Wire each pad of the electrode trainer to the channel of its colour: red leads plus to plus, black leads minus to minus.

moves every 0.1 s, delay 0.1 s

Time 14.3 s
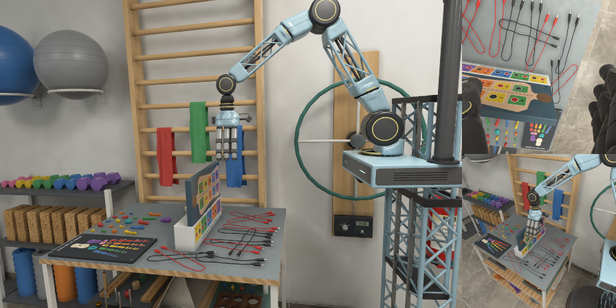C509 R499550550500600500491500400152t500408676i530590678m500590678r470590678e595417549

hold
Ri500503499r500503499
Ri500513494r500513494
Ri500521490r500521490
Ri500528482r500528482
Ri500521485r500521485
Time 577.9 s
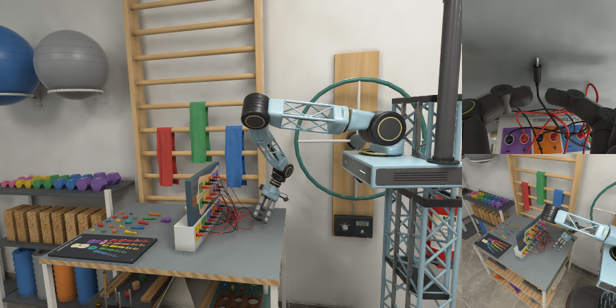C509 R536647618450587496491490401015t500480658i530622659m500518660r470625657e527511547

R499518500
R498513500
R499507500
hold
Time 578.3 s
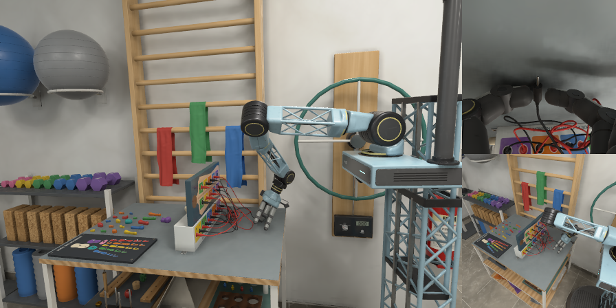C509 R535653618450586496492490401014t500480657i530622659m500518660r470625657e527516547

hold
Rt500500501i500503498m500499500
Rt500504501m500496500
Rm500495500
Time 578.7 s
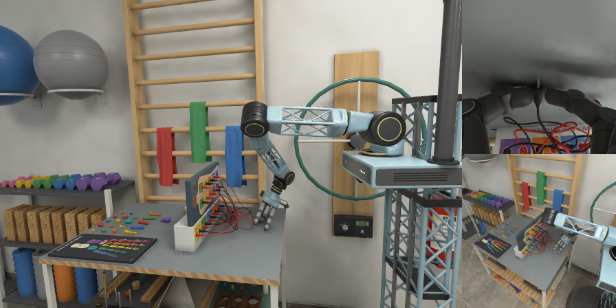C509 R535654619450586496492490401013t500481657i530623658m500517660r470625657e527516547

Rt500504501m500495500
Rt500503501m500495500
Rt500499500i500499501m500498499r500499501
R500501499t500501499i500494506m500496497r500495504
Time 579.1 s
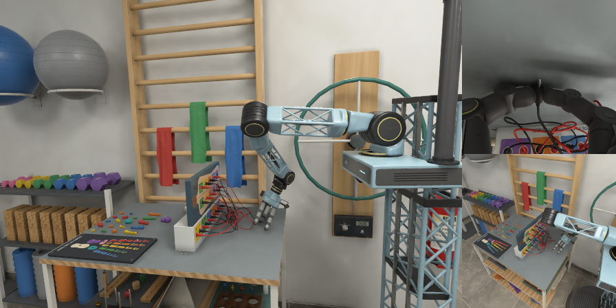C509 R535653619450587496492491401007t500484658i530624657m500514661r470625657e527516547

R500498499i500493506r500492507
R500494500t500503499i500492506m500495497r500492507
R500490500i500492506m500496498r500492506
R500488500t500502499i500492506m500498499r500495504
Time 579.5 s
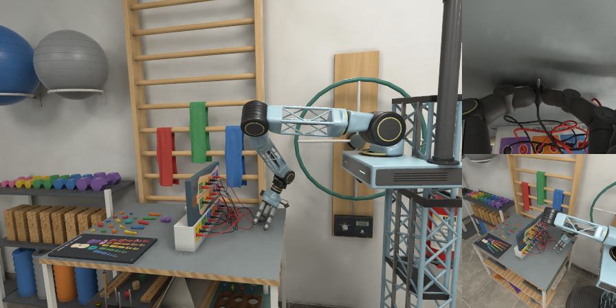C509 R535652618450586496491490401006t500483657i530616664m500513659r470616664e527514547

R500491500i500492505r500498501
Ri500495503r500499501
Ri500498501r500501499
Rr500499500
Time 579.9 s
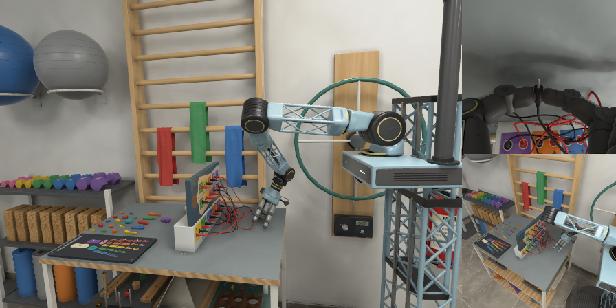C509 R535649618450587496491490401007t500483657i530609669m500513660r470614666e527512546

Ri500501499r500502499
R502500499t500503499m500495499
R507499498t500505498i500496503m500493497r500503498
R516499495i500493504m500492497r500499501
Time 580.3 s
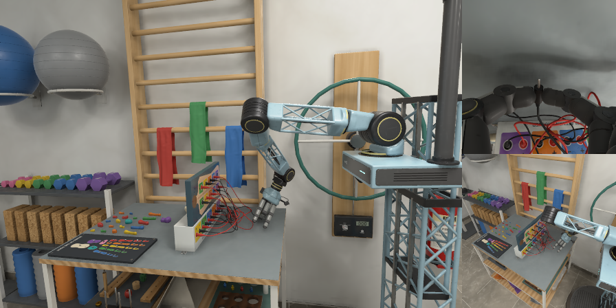C509 R536649618450587496492490401006t500484657i530609668m500513660r470613667e527512547

R528499492i500492505r500496503e499506502
R535501490i500492505r500496503e499511505
R536504490i500492504
R530507491r500498501
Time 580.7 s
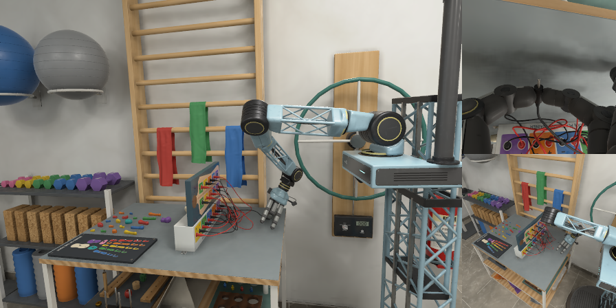C509 R549649614450587496491490401005t500484657i530600674m500513660r470610669e527516548

R521506494i500497501
R514506496t500506497i500497501m500491495
R510508497t500507496i500496502m500489494r500497502
R509509498t500504498i500497502m500493497r500498501
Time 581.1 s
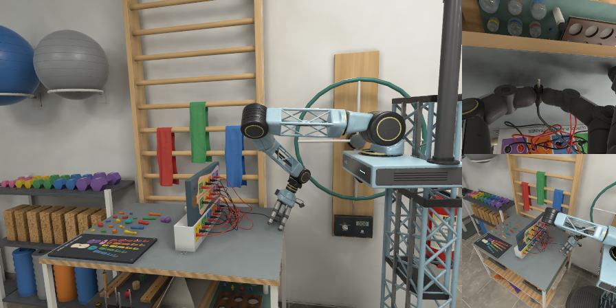C509 R555651612450586494491488401005t500484657i530601673m500512660r470608670e527519552

Rt500501500i500498501m500499500r500499500
Rt500499500m500501500r500501499
Rt500499500
Rt500498500m500501499
